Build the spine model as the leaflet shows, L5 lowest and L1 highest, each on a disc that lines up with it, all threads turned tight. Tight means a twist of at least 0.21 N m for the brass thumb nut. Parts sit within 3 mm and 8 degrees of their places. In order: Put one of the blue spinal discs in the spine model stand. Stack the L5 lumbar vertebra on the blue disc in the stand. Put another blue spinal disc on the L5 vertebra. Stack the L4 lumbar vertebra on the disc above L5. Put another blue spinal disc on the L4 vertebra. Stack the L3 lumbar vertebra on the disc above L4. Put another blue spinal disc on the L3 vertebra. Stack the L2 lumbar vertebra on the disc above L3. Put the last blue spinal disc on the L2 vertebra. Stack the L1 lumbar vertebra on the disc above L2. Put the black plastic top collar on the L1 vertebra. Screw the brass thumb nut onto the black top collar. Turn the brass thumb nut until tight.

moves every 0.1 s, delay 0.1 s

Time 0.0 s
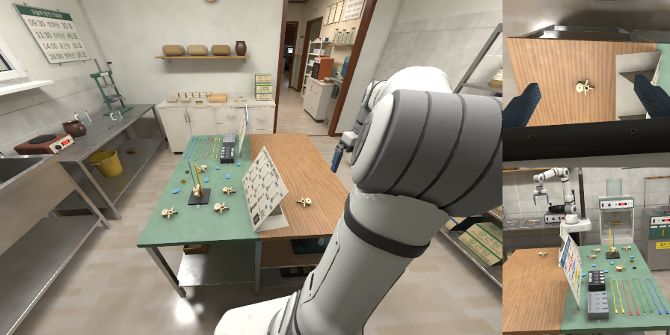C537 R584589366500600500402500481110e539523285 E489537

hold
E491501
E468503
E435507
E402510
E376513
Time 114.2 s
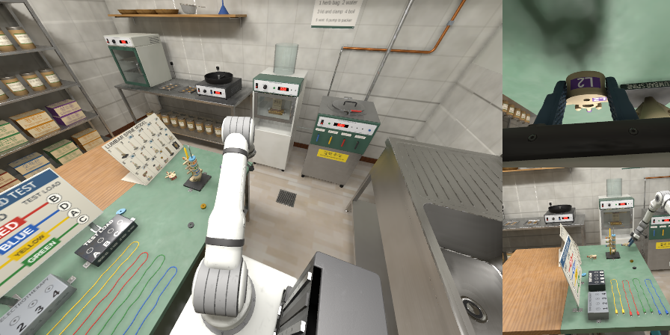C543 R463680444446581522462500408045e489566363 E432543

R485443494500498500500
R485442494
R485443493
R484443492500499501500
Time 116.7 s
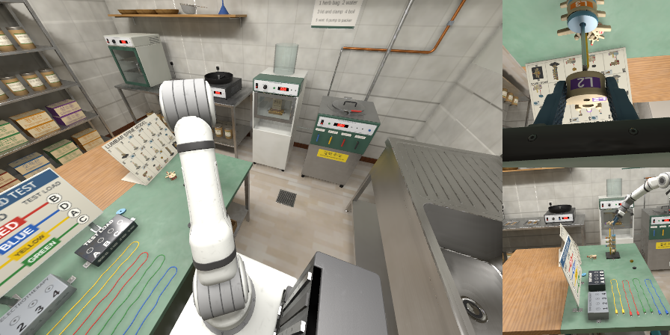C543 R418624429445581522464500407045e470538335 E432543

R500519500
R500526500
R501532499
R501533500
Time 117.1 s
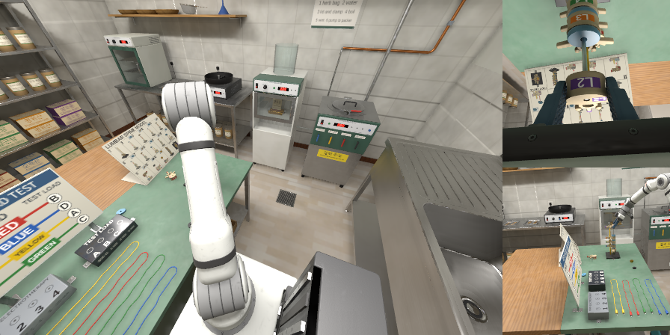C543 R418633429445581521464500407045e469540338 E432543

R500528500
R500521500
R500512499
R500505499
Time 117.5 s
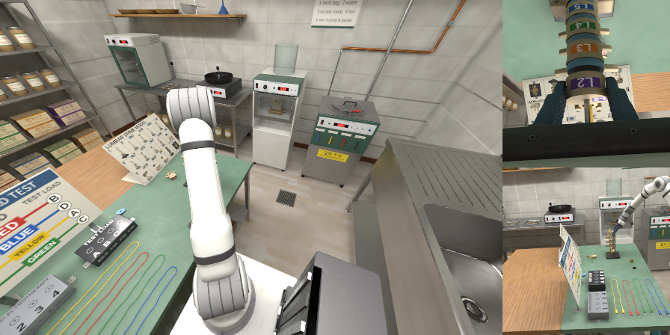C543 R418645429445581521464500407045e468544343 E432543

R500502500
hold
hold
R500500500
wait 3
R500500500500500500515
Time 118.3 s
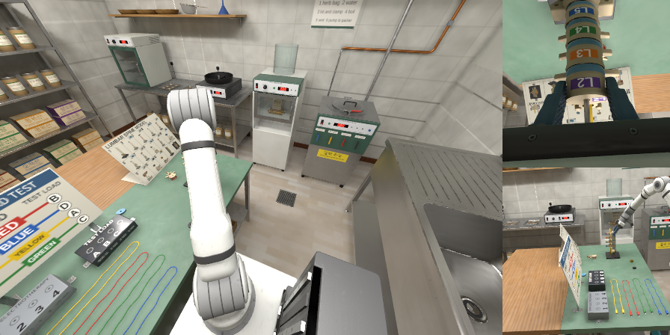C543 R418646429445581522464500407045e468545343 E432543

hold
hold
hold
R503498499
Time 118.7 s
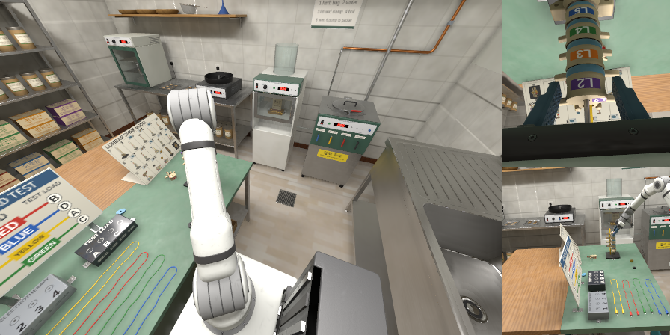C543 R418646429445581522464500407060e468545343 E432543

R511495495
R518491492
R519488489
R512486485499499499484
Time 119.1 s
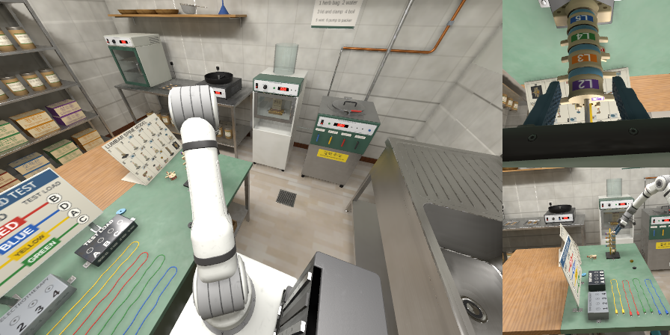C543 R423643427445581522463500407060e470542341 E432543

R503482476499498499500
R492481466500495499500
R478484458500491499500
R465493456499488499500
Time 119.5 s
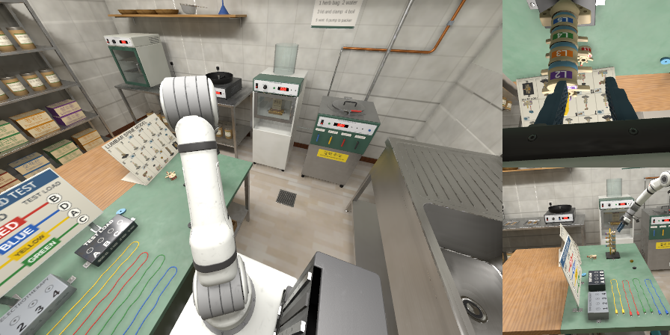C543 R422636415445581519468501405044e471536332 E432543

R456504461499485499500
R451512467500484499500
R449519473500484499500
R449522477499484500500
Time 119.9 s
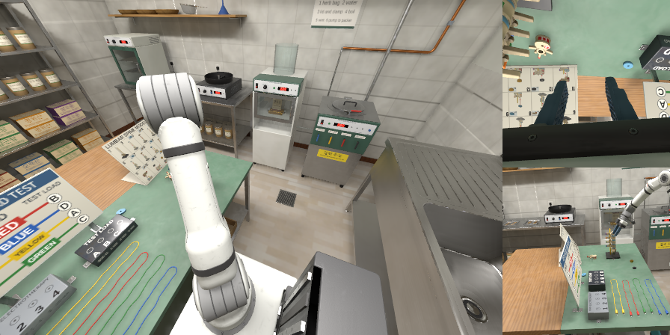C543 R404638399444583507489501401044e465533327 E432543

R450526481499484500500
R450527483500484500500
R450529484500484501500
R450530485500484501500
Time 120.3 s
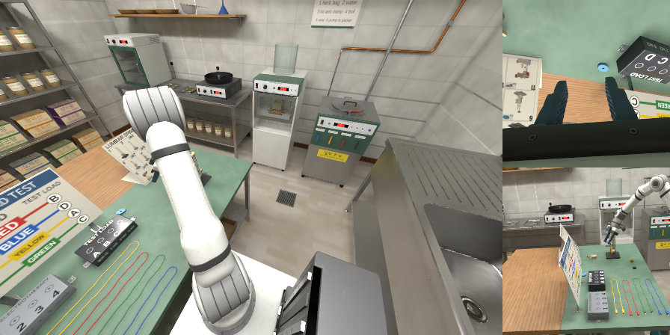C543 R379651390445583491516500401044e449544335 E432543

R451531487500485500500
R451531488500485500500
R451531488500485501500
R451531488500485501500
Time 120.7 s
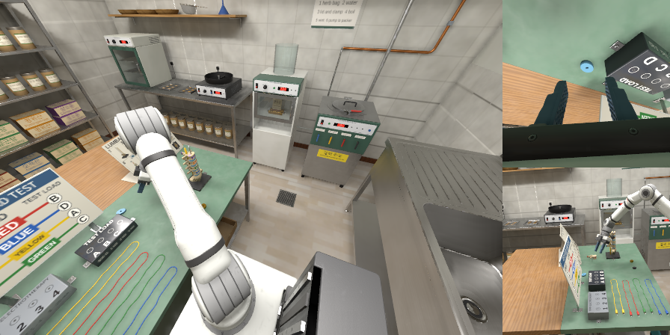C543 R361663385448583480536500407044e438554339 E432543

R452532489500485501500
R454531489500485501500
R458529490500487501500
R464524491500489501500
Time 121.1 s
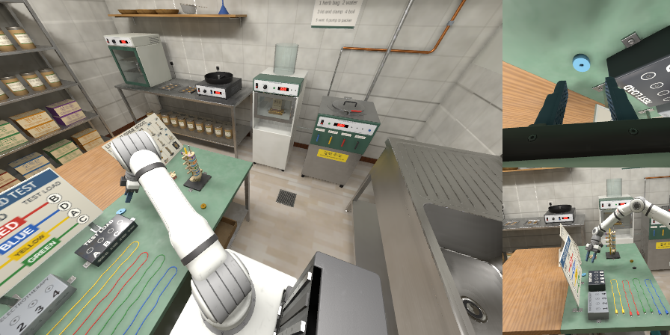C543 R341676380453583468556500417044e423573343 E432543

R474519492500492501500
R484512495500495501500
R493505498
hold
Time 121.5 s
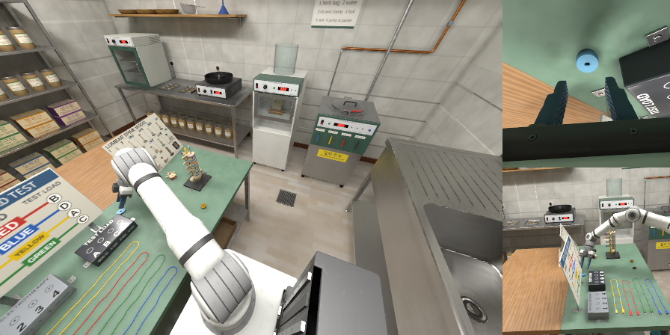C543 R331683377456582463564500424044e415587344 E432543

hold
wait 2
R498508497500501500500
R495516493
R493522491500501500500
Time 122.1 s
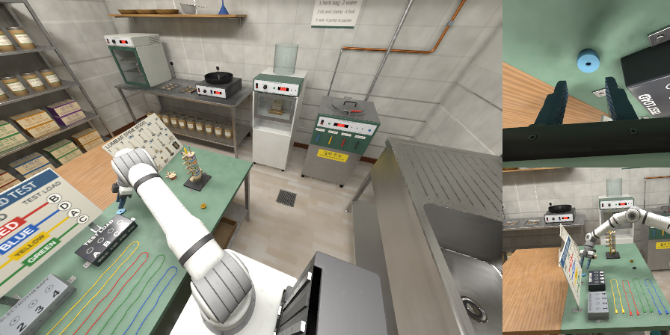C543 R330684377456582464564500423044e414588344 E432543

R493521492
R495518494500501500500
R496512496500501500460
R498506498500500500460
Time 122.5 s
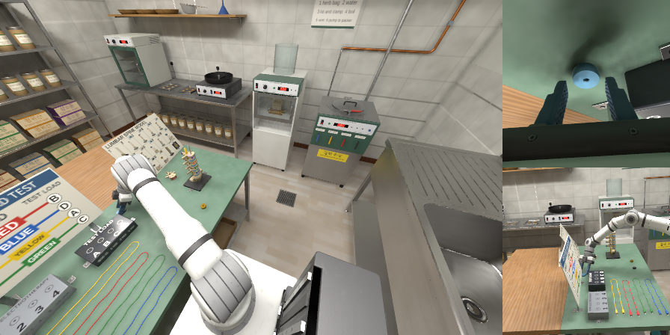C543 R328693374456582464563500422044e411594343 E432543

R499501499500500500460
R500499500500500500460
hold
R501500500
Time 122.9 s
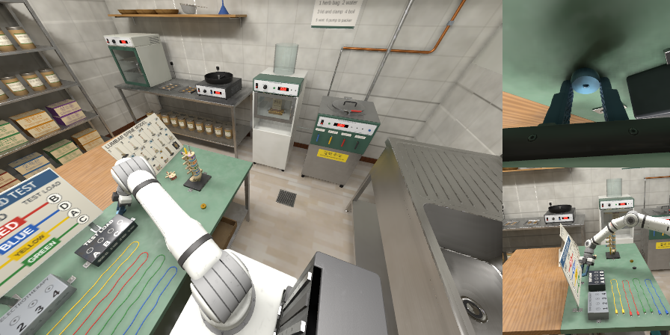C543 R327695373456582464563500422030e411595343 E432543

R501499500
R503493501500499500500
R507488502500498500500
R519486503500494500500
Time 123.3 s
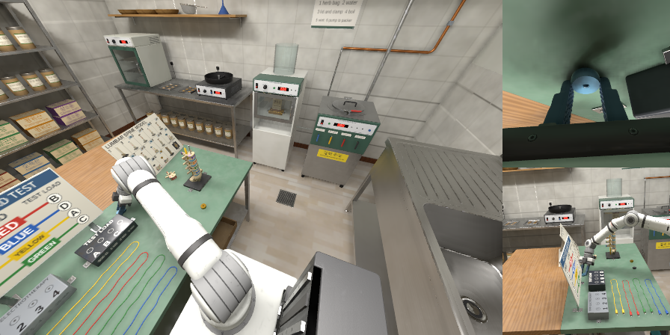C543 R328694373456582464563500422030e411594343 E432543

R533488505500489500500
R544488507500483500500
R551487507499479500500
R551488504499476499500
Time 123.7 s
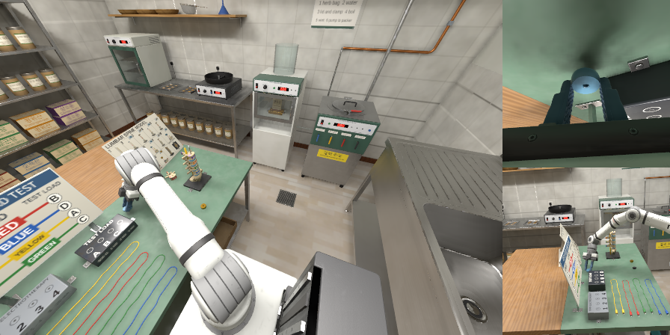C543 R340688375461582458574501433030e416588346 E432543

R550492500500474499500
R548500497500473499500
R547508495500474499500
R543514495499479500500
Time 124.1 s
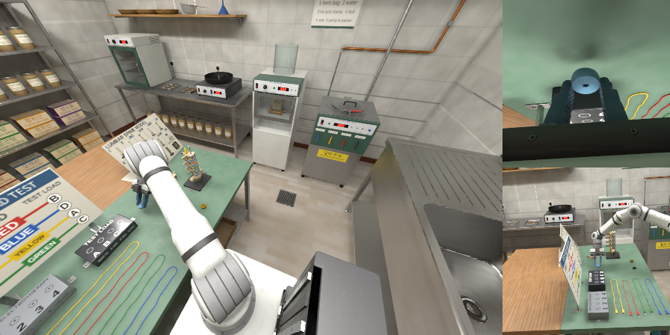C543 R364686376482582446595500468030e423584351 E432543

R537515496500484500500
R525515498500490499500
R513514499500495499500
R505512500
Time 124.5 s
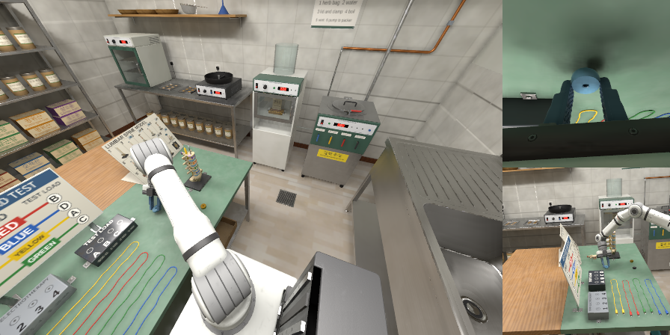C543 R377692375493582443599500488030e425585353 E432543

R502507500
R500502500
hold
hold
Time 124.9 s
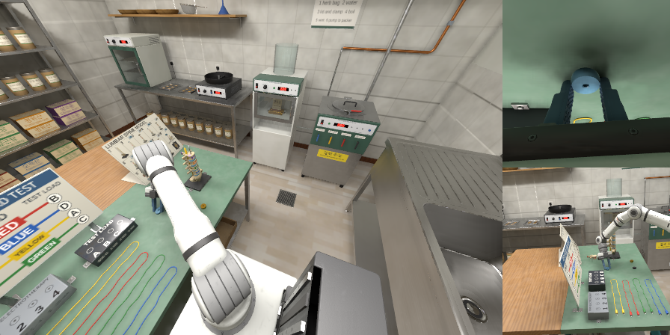C543 R378695375494582443599500489030e425586353 E432543

R500500500
R500500500500500500531
hold
hold
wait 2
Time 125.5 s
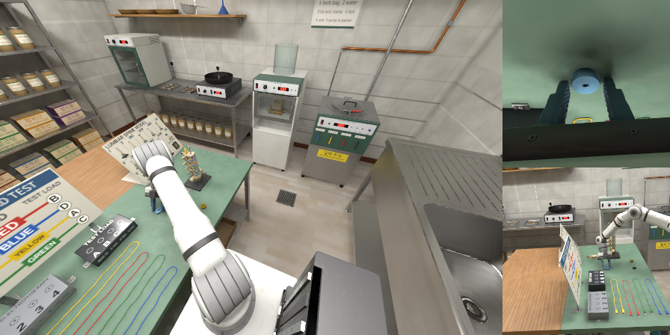C543 R377695375494582443599500489044e425586353 E432543

hold
hold
hold
R500499500
R500490500
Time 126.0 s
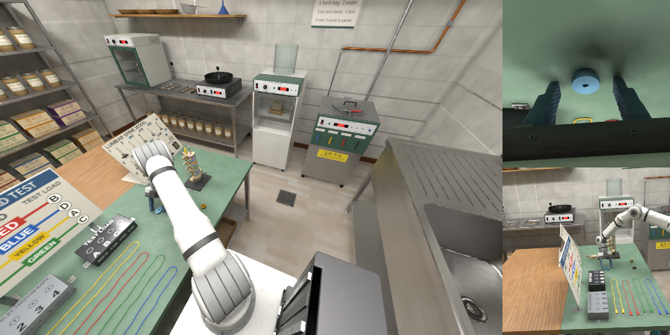C543 R377695375494582443599500489061e425586353 E432543

R500480500500502500500
R500476500500510500500
R501478499499518500503
R502481500499523501500
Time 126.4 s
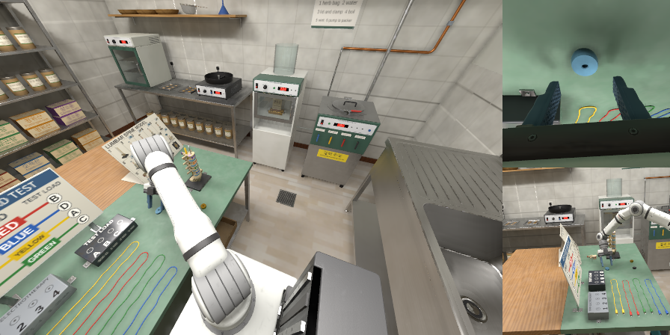C543 R377686374486582444597500475061e428578351 E432543

R502485500499525501500
R502489500498526501500
R502491500498526501500
R503493500499526501500
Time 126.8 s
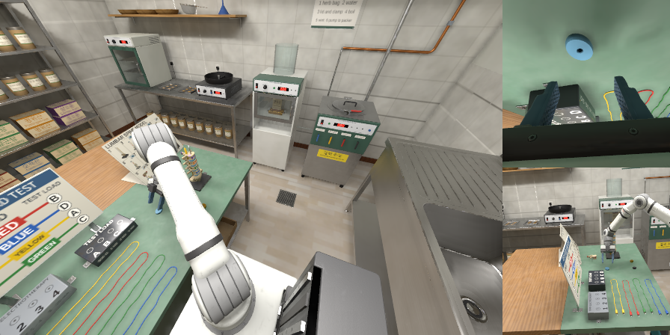C543 R378681374467580450583500445064e434570350 E432543

R503495500499527501500
R503497500499527501500
R503499501499526501500
R503500501500526501500
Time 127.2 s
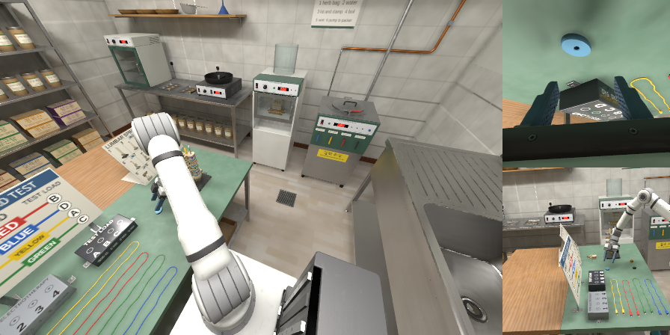C543 R379680374449579466555500417064e439561347 E432543

R503501501500526500500
R503503501500526499500
R503504501500526499500
R503505501501524498500
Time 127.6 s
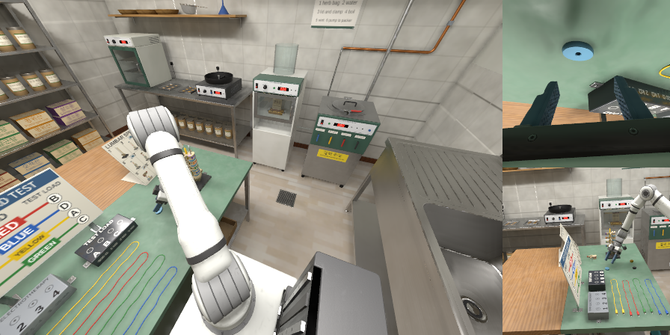C543 R381681375440579491515500401064e441554342 E432543

R502505501501521498500
R500505501500516498500
R500505501500511499500
R500503501500506499500
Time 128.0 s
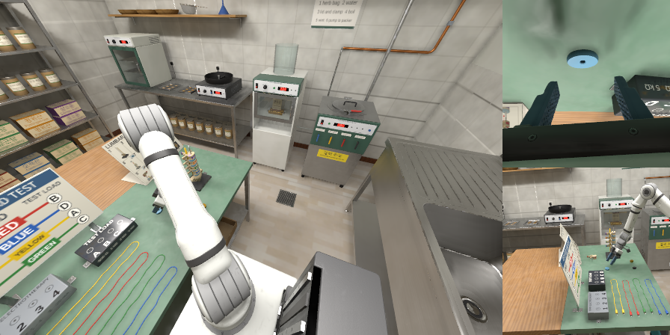C543 R381683376441581506490500400064e440553339 E432543

hold
hold
hold
R496508501
R492516502
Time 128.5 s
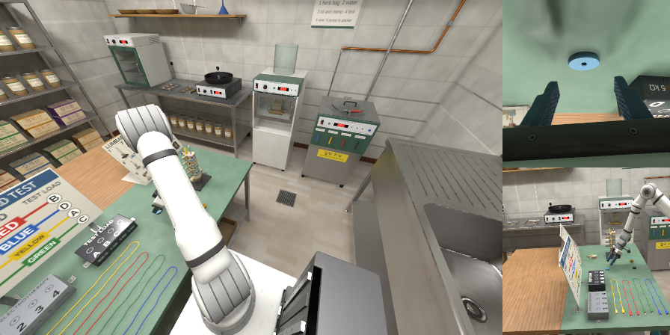C543 R381683376442581507488500401064e439553339 E432543

R490521502
R491521501
R493517501
R494511501500500500460
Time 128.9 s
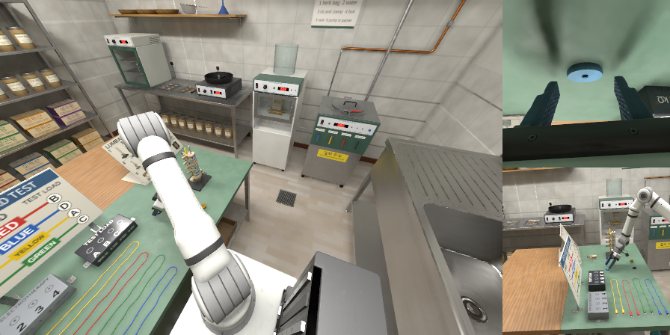C543 R377691377442581507488500401064e435559342 E432543

R497505500500500500460
R500501500500500500460
R501500500
R500500500500500501460
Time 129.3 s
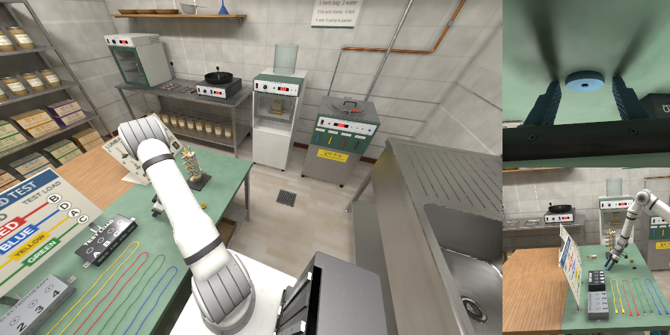C543 R376694377442581507488500401055e433562344 E432543

R500500500500500500460
R500499500500500500490
R500491500500500500490
R501480501500501500490
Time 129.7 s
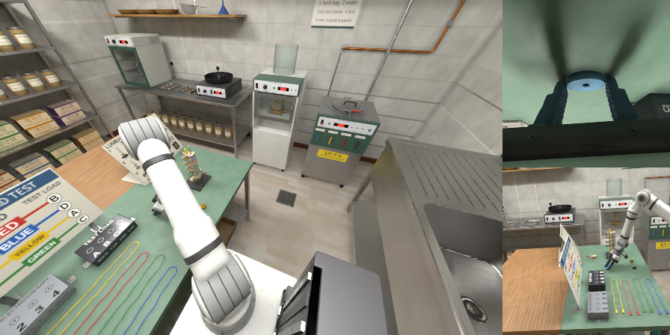C543 R376694377442581507489500401045e433562344 E432543

R504465506
R507455510500501500500
R511448515500501500500
R513445519500502500500
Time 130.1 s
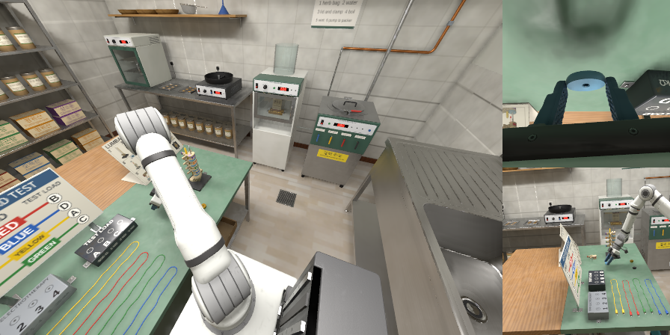C543 R378678380442581508487500401045e441549337 E432543

R514443522500502500500
R514443522500502500500
R514443523500502500500
R516445524500503500500
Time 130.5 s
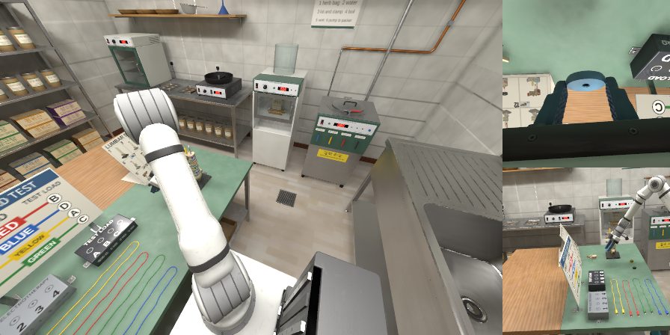C543 R383657388442581509485500401045e450540331 E432543

R520447528500504500500
R524451531500505500500
R528457535500505500500
R532464538500506500500
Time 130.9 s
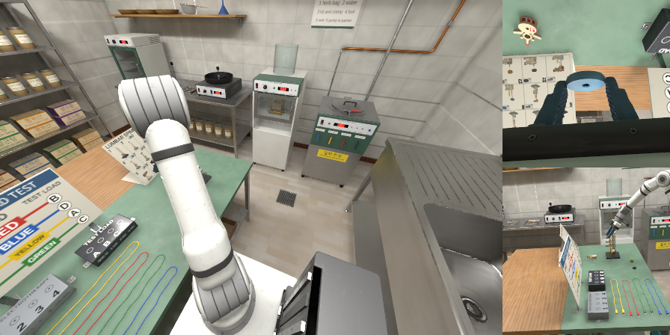C543 R392635399443581512479500402045e460534325 E432543

R535471542500507500500
R538477544500507500500
R536485541500507500500
R532491536500506500500
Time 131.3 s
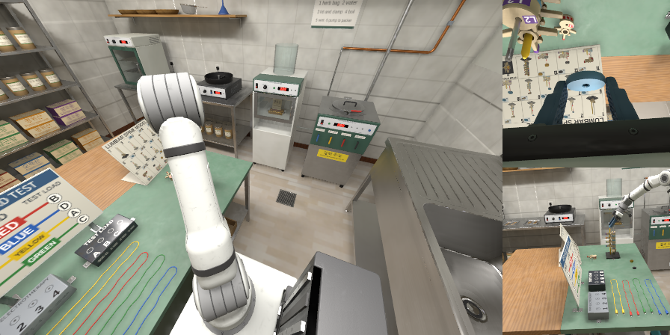C543 R406621416444581517470500404045e466534328 E432543

R524497526501505500500
R516500518
R508501509500502500500
hold
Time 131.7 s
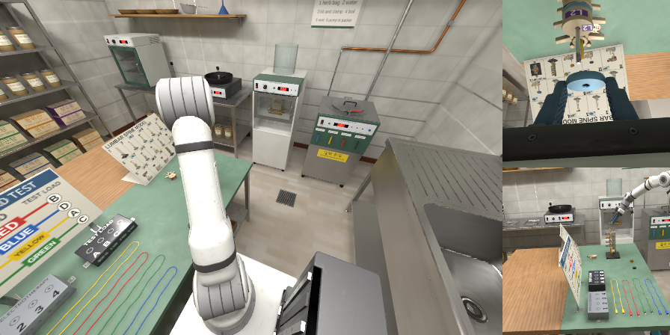C543 R418619429445581521464500407045e470537333 E432543

hold
hold
hold
R500506500
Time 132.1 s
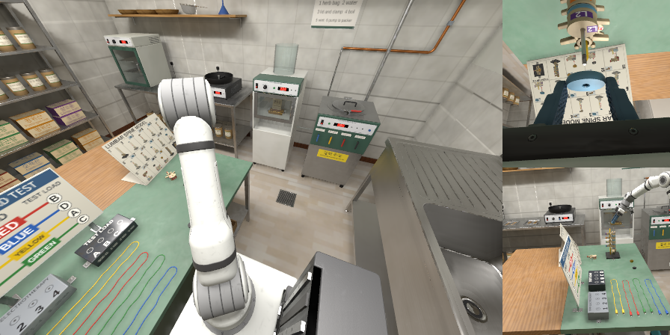C543 R418620429445581522463500407045e470537333 E432543

R500512500
R500513500
R501511500
R501511499
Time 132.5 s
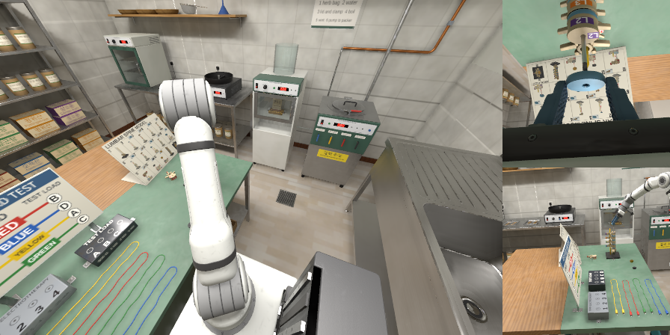C543 R418623429445581522463500407045e470537334 E432543

R500514499
R500522500
R500529500
R500527500
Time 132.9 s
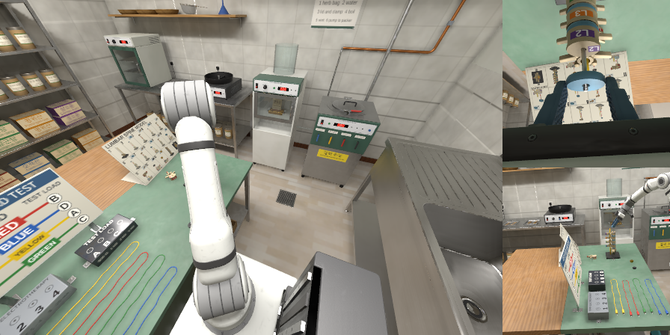C543 R418630429445581522463500407045e469539337 E432543

R500519500
R500511499
R500506500
hold
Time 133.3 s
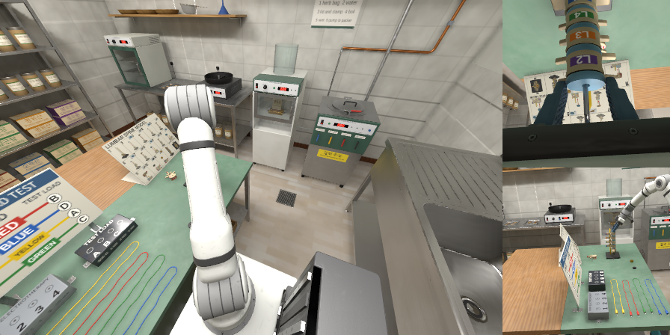C543 R418639429445581522463500407045e468542340 E432543

hold
R500500500
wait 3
R500500500500500500517
hold
hold
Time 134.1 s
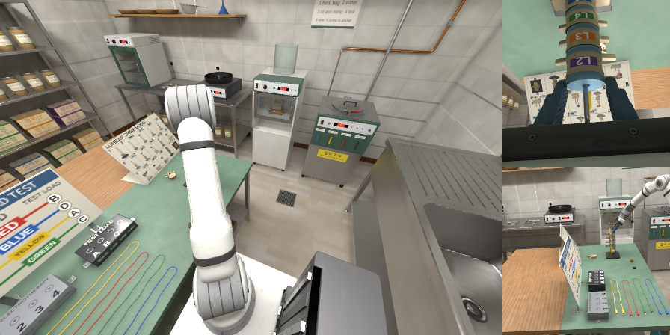C543 R418639429445581522463500407045e468542340 E432543

hold
hold
hold
R503498499
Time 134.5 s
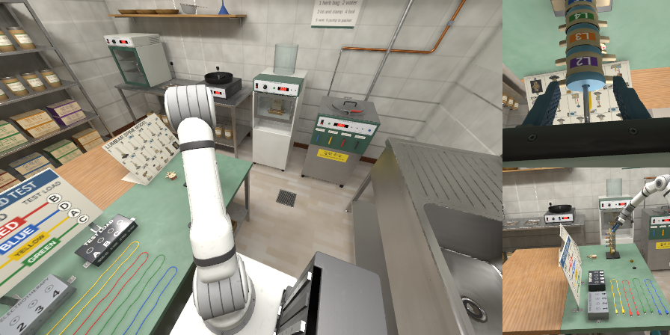C543 R418639429445581522463500407062e468542340 E432543

R511495496
R518492492500499499500
R519491488
R514491481499499498500
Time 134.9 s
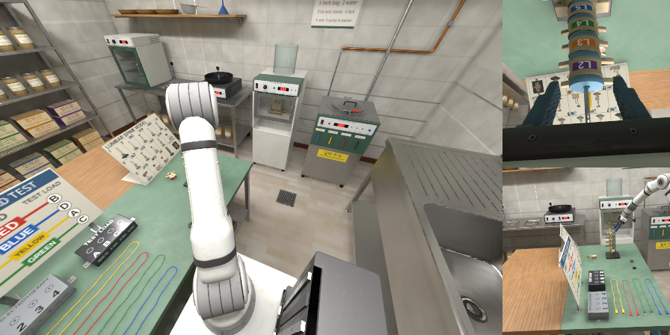C543 R423637427446581521464500407062e470540338 E432543

R509492470499498497500
R505492458498496495500
R501494447497495493500
R498497441497494491500
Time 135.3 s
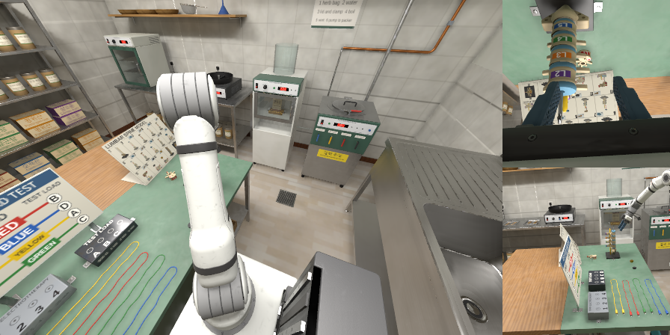C543 R426633409451585517468500405062e472531325 E432543

R495501439497493490500
R491505439497492490500
R488510440497492490500
R485513442497492489500
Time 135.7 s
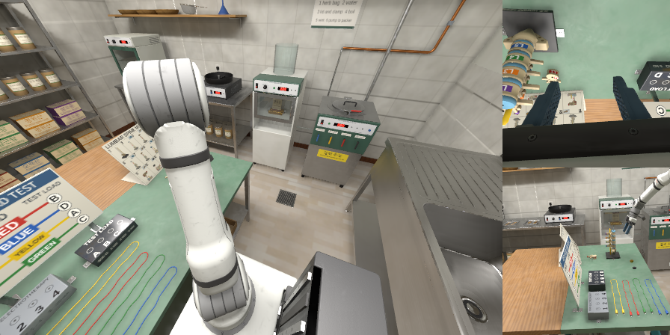C543 R424635386460591510477501403062e472526313 E432543

R483516443497492490500
R481518444498492491500
R481520445498492491500
R480520447499493492500
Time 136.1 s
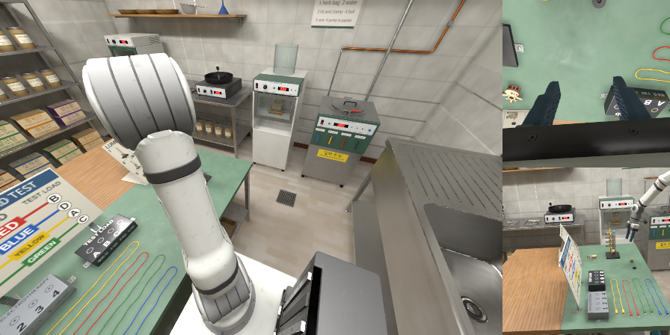C543 R417642362473596504488501401062e469523303 E432543

R479521447499493493500
R479521447499492494500
R479522447499492494500
R479522447499493494500
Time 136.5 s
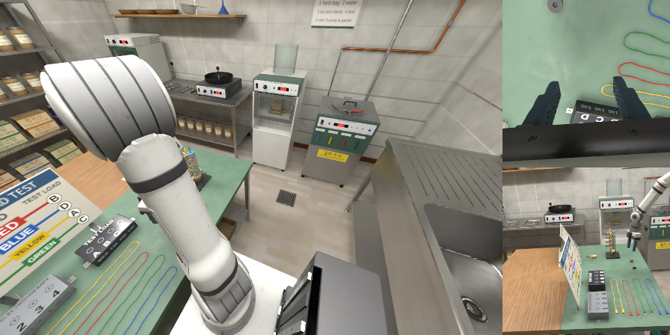C543 R408651340484599501499501400062e463523298 E432543

R479521446499493495500
R479521446500493495500
R480520445500493496500
R480520445500494496500
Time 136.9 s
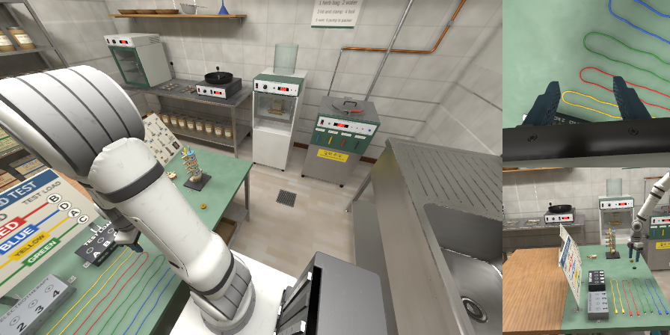C543 R399661314493600500511501401062e450526293 E432543

R481519445499494496500
R482518446499494497500
R484516450500494498500
R487513457500495498500
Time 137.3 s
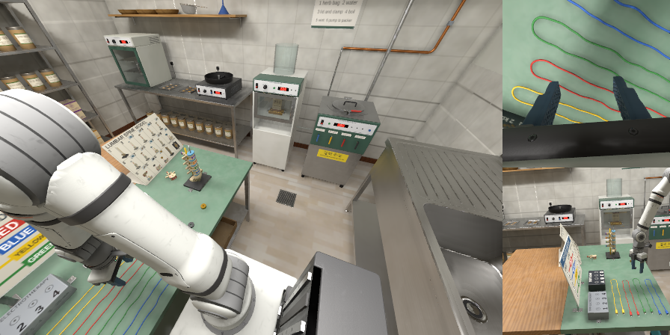C543 R392668294498600500518501402062e441529287 E432543

R490509468499497498500
R494505479499498499500
R497502491
hold
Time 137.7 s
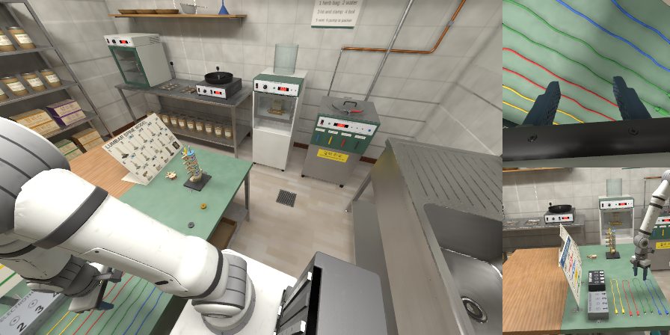C543 R389671282500600501523500403062e434532280 E432543

hold
R500500500
B500500499
B499500493
B497500482
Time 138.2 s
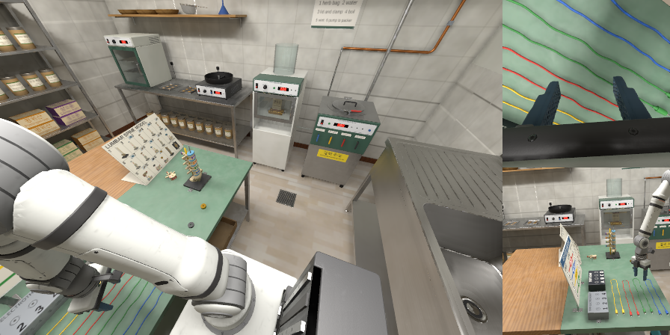C543 R389671282500600500523500403062e434532280 E432543

B494500468
R500500501 B492500455
R500500501 B491500442
B489500429
